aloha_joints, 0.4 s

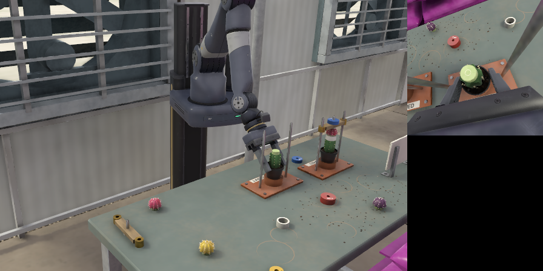R joints 3 51 106 142 23 20, 569 28 68, 65 21 -73, 31 -95 0, 59. Torso joints 528. Camera 1603 -618 646, -86 34 -38, 36 93 3
[0.052, 0.895, 1.859, 2.483, 0.404, 0.342, 0.54, 0.528]

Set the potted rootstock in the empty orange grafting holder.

[0.052, 0.896, 1.860, 2.486, 0.405, 0.339, 0.64, 0.528]
